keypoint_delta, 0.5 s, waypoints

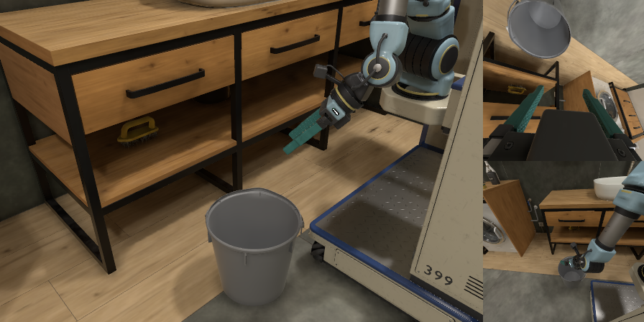R 111 445 818, -69 72 10, -24 -10 -96, 80. Camera 1018, -1 52 85, 100 1 0

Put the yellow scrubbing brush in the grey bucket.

R394588624484466524474475526
